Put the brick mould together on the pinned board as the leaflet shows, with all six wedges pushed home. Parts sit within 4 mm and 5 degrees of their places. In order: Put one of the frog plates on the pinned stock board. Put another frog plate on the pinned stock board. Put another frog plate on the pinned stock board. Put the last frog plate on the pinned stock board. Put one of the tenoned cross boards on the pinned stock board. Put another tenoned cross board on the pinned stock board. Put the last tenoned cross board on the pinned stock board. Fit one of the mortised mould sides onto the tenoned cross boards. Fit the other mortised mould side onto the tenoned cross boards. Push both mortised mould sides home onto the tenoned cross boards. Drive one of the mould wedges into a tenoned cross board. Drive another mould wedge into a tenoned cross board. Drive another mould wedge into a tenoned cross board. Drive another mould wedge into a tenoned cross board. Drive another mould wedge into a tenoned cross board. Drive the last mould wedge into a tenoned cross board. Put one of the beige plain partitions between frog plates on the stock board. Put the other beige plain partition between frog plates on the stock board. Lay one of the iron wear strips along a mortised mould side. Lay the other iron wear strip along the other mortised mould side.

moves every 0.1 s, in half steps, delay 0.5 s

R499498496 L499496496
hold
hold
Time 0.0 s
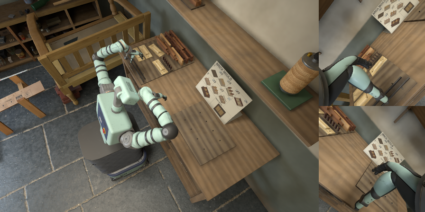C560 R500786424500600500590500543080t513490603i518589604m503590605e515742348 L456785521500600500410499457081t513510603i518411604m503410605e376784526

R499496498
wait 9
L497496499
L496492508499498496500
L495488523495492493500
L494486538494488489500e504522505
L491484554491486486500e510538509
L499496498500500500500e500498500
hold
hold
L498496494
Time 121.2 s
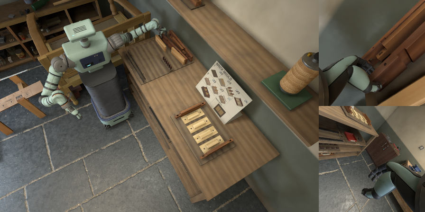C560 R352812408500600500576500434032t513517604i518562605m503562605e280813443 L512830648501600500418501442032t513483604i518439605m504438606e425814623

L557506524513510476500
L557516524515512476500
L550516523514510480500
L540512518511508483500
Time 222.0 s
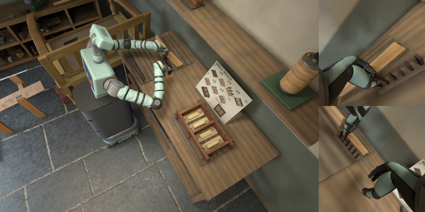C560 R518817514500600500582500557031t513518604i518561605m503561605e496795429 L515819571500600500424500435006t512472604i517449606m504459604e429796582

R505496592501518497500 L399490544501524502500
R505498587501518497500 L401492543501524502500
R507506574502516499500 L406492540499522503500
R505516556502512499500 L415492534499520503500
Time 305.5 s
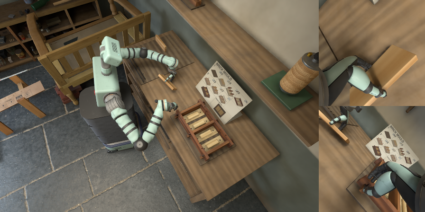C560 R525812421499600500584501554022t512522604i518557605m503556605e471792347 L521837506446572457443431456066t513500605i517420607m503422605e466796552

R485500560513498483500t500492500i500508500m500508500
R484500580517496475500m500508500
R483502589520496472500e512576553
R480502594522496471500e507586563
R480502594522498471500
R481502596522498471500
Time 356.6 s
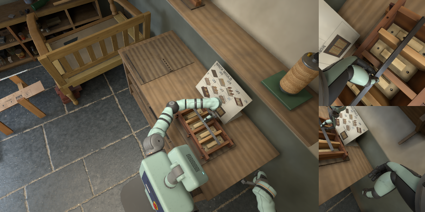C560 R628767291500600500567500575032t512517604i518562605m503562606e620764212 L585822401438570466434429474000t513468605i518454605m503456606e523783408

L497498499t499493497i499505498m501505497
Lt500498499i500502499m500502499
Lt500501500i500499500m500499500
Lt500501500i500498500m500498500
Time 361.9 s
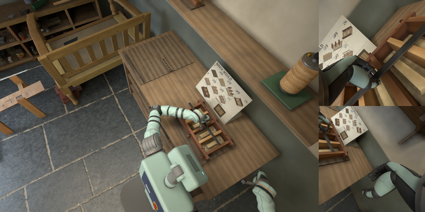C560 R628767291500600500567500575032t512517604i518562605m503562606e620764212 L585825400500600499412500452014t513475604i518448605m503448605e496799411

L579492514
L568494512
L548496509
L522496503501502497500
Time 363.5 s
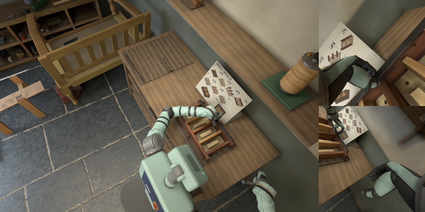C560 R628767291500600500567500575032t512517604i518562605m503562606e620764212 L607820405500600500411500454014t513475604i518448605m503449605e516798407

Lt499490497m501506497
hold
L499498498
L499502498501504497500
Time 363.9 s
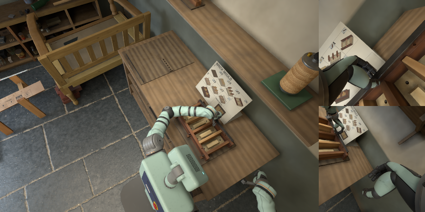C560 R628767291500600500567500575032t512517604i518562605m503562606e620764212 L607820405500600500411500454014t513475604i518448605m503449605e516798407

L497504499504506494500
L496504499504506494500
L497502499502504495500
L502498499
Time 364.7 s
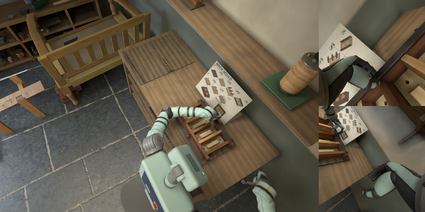C560 R628767291500600500567500575032t512517604i518562605m503562606e620764212 L607822405504600502410505457014t513475604i518449605m504449605e514800407

hold
hold
hold
hold
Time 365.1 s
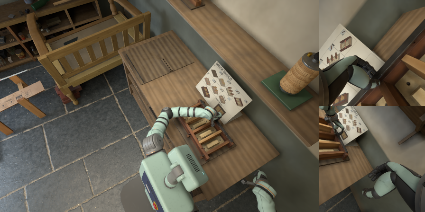C560 R628767291500600500567500575032t512517604i518562605m503562606e620764212 L608822405504600502410505457014t513475604i518449605m504449605e515800406

L497498499
L497502499
Lt501489497m500505498
L495498498
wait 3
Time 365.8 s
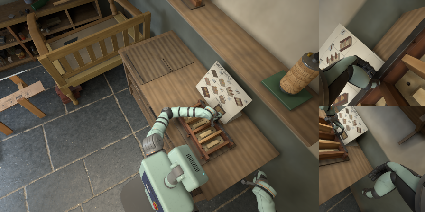C560 R628767291500600500567500575032t512517604i518562605m503562606e620764212 L608823405504600502410505457014t513475604i518449605m504449605e514800406

hold
Lt500494499i500503499m500503499
Lt501500500i500501500m500501500
Lt500501500i500499500m500499500
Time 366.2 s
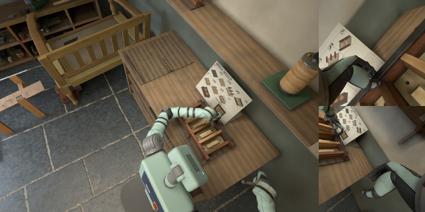C560 R628767291500600500567500575032t512517604i518562605m503562606e620764212 L608823405504600502410505457014t513475604i518449605m504449605e514801406

Lt500501500i500498500m500498500
Lt500503500i500496500m500496500
Lt499504500i500494500m500493500
Li500495500
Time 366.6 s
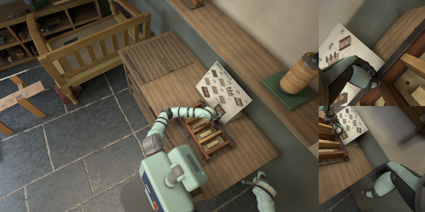C560 R628767291500600500567500575032t512517604i518562605m503562606e620764212 L608823405504600502410505457015t513476605i518448605m504449605e514801406

hold
hold
Li500499500
hold
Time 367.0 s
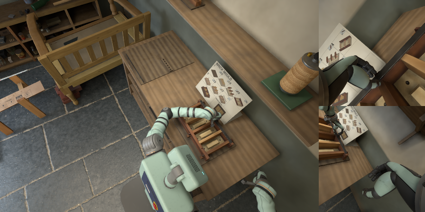C560 R628767291500600500567500575032t512517604i518562605m503562606e620764212 L608823405504600502410505457020t513478605i518445605m504445605e514801406

hold
L494476508500504500500t500497500
L492456520501510502500t500493499i500503500m500502500
L485466537499520503500t500498500i499500500m499500500
L479486556499530503500t500496499i500503500m500502500
L476496564499534503500t500502500i500501500
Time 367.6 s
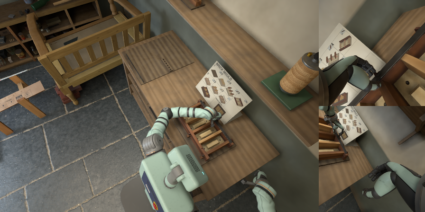C560 R628767291500600500567500575032t512517604i518562605m503562606e620764212 L608823405504600502410505457026t513480605i518441605m504442605e514801406

L476498564499534503500
L480496558501532504500m500501500
L482496551501528504500
L484496539501522502500
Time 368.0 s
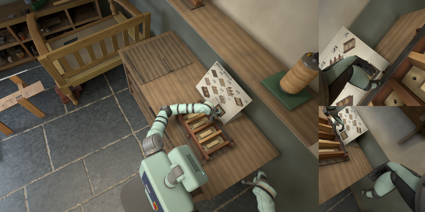C560 R628767291500600500567500575032t512517604i518562605m503562606e620764212 L605817413503600501404503471021t513476604i517443605m503442605e511796409

L487498530501516502500
L493498515
L497496503500502500500
hold
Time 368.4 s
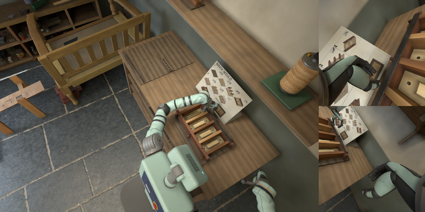C560 R628767291500600500567500575032t512517604i518562605m503562606e620764212 L601817426501600500400501495021t513477604i518444605m504444605e509794411

hold
hold
B500503502
B499512508
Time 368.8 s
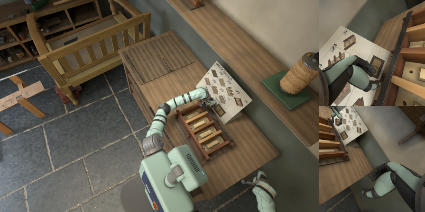C560 R628767291500600500567500575032t512517604i518562605m503562606e620764212 L599817431500600500400500502021t513478604i518444605m504444605e509793411

B497525516
B496538524
B495549530
B494556535
B493560538
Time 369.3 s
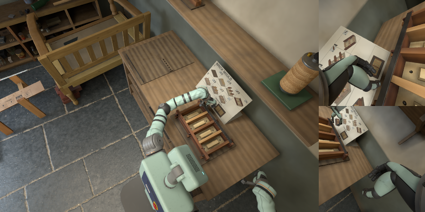C560 R628767292500600500566500575032t512517604i518562605m503562606e619764215 L598817431500600500400500502021t513478604i518444605m504444605e507793413

B493561539
B493559538
B494553535
B495546530
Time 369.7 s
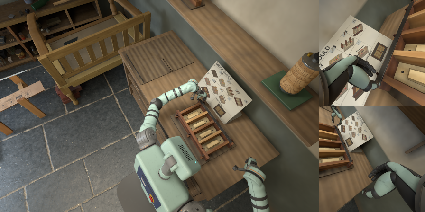C560 R616767317500600500560500580032t512517604i518562605m503562606e613764243 L575817454500600500400500494021t513478604i518444605m504444605e483793429

B496536523
B498523515
B499510507
B502507505
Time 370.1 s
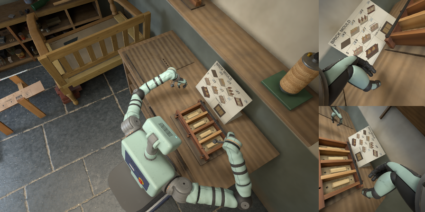C560 R594767352500600500550500586032t512517604i518562605m503562606e601764276 L538817483500600500402500482021t513478604i518444605m504444605e451793447

B506516511
L497500503 B510529519
B514541527
B517550533
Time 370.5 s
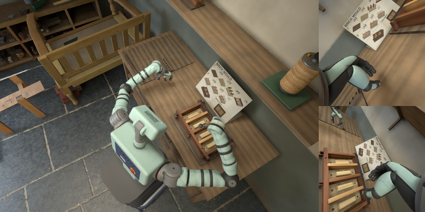C560 R581767370500600500545500589032t512517604i518562605m503562606e594764290 L517817497501600500403500476021t513478604i518444605m504444605e436793454

B518556538
B519558539
B519557539
B517553537
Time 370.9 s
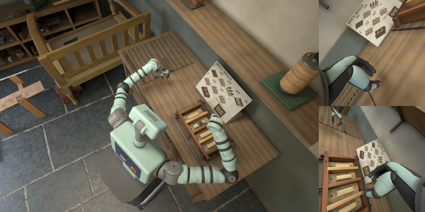C560 R578767381499600501541500591032t512517604i518562605m503562606e591764310 L508816505499600501404500472021t513478604i518444605m504444605e424793463

B515546532
B513537525
B509526518
B505513509
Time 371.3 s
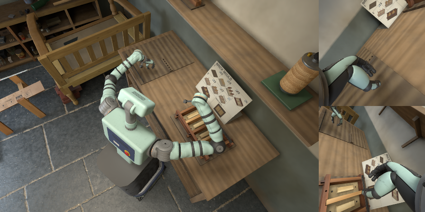C560 R557767419500600500530500595032t512517604i518562605m503562606e580764348 L473817534500600500408500461021t513478604i518444605m504444605e396793481

hold
hold
hold
hold
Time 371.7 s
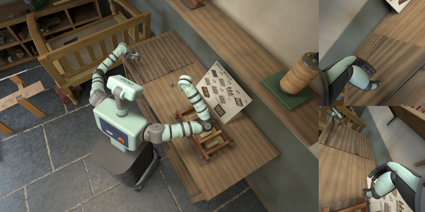C560 R539767446500600500521500598032t512517604i518562605m503562606e570764373 L445818553500600500412500453021t513478604i518444605m504444605e376793491

hold
hold
hold
hold
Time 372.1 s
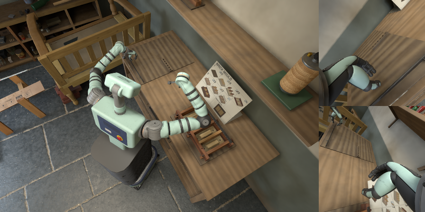C560 R539767446500600500521500598032t512517604i518562605m503562606e570764374 L444817553500600500412500452021t513478604i518444605m504444605e375793492

L499520496
L497548497
L496560499
L494558500
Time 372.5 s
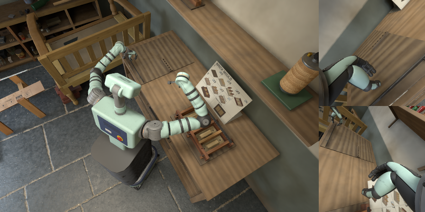C560 R538767448500600500521500598032t512517604i518562605m503562606e570764375 L443817554500600500412500452021t513478604i518444605m504444605e375793492

L495550498
L497534497
L499516496
hold
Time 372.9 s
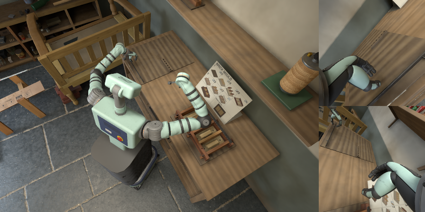C560 R538767447500600500521500598032t512517604i518562605m503562606e570764374 L443824554500600500412500452021t513478604i518444605m504444605e375797490

hold
hold
hold
L501516497
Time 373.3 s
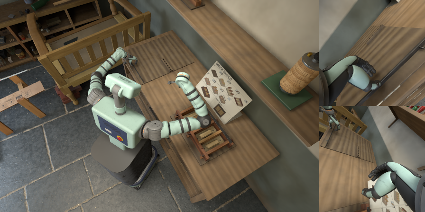C560 R538767447500600500521500598032t512517604i518562605m503562606e570764374 L442834554500600500412500452021t513478604i518444605m504444605e375801488

L501534497
L501536497
L501526497
L499514496
hold
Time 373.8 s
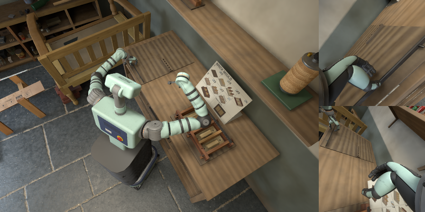C560 R538767447500600500521500598032t512517604i518562605m503562606e570764374 L442836554500600500412500452021t513478604i518444605m504444605e375802488

hold
L499496498
Lt500498500i500502500m500502500
Lt500496500i500504500m500505500
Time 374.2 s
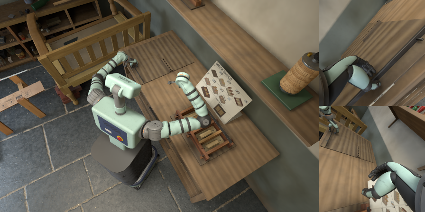C560 R538767447500600500521500598032t512517604i518562605m503562606e570764374 L442843554500600500412500452021t513478604i518444605m504444605e376805487

Lt500496500i500504500
Lt500496500i500505500m500505500
Lt500496500i500505500m500505500
Li500505500m500505500
Lt500496500i500505500m500505500
Lt500496500i500505500m500505500
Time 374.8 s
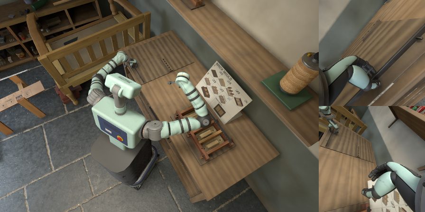C560 R538767447500600500521500598032t512517604i518562605m503562606e570764374 L442843554500600500412500452015t513475604i518447605m504448605e376805487

Lt500499500i500505500m500505500
Lt500499500i500502500m500500499
Lt500495498i500502498m500501498
Lt501490496i499504497m500502498
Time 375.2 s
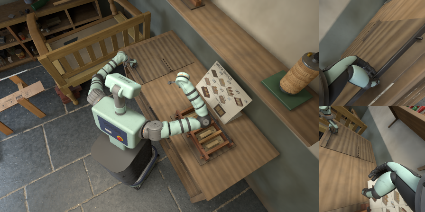C560 R538767447500600500521500598032t512517604i518562605m503562606e570764374 L442843554500600500412500452006t513471604i518452605m504453605e376805487

Lt501489496i499505497
Lm500503499
hold
hold
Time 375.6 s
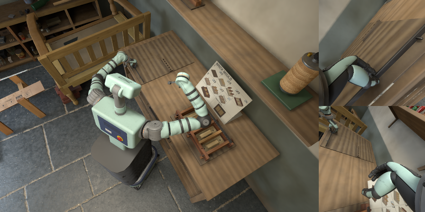C560 R538767447500600500521500598032t512517604i518562605m503562606e570764374 L442843554500600500412500452003t513471605i518456605m504455605e376805487

L499478498
L499460498
L499452498
L501456496
L501472497
